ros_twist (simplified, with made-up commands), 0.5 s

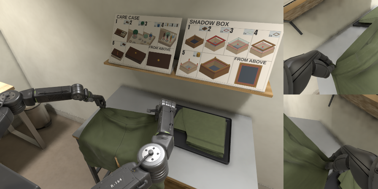R 701 -260 112, -5 16 -99, 94 34 0, 0, tips 14 35 105, 19 45 106, 3 40 106, -10 38 102, -24 40 92. L 657 89 112, -2 -21 -98, -99 14 0, 0, tips 18 -47 98, 18 -55 106, 4 -46 104, -11 -44 102, -23 -46 92. Base. Camera 71 -469 782, 72 34 -60, 40 -91 -3

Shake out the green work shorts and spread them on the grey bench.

right_twist: {linear: {x: 0.000, y: 0.000, z: -0.001}, angular: {x: 0.00, y: 0.00, z: 0.00}}
right_gripper: {position: 0.000}
right_thumb: {thumb_x: 0.000, thumb_y: 0.000, thumb_z: 0.000}
right_index: {index_x: 0.000, index_y: 0.000, index_z: 0.000}
right_middle: {middle_x: 0.000, middle_y: 0.000, middle_z: 0.000}
right_ring: {ring_x: 0.000, ring_y: 0.000, ring_z: 0.000}
right_little: {little_x: 0.000, little_y: 0.000, little_z: 0.000}
left_twist: {linear: {x: 0.001, y: 0.000, z: -0.001}, angular: {x: 0.00, y: 0.00, z: 0.00}}
left_gripper: {position: 0.000}
left_thumb: {thumb_x: 0.000, thumb_y: 0.000, thumb_z: 0.000}
left_index: {index_x: 0.000, index_y: 0.000, index_z: 0.000}
left_middle: {middle_x: 0.000, middle_y: 0.000, middle_z: 0.000}
left_ring: {ring_x: 0.000, ring_y: 0.000, ring_z: 0.000}
left_little: {little_x: 0.000, little_y: 0.000, little_z: 0.000}
cmd_vel: {linear: {x: 0.102, y: 0.013}, angular: {z: 0.000}}
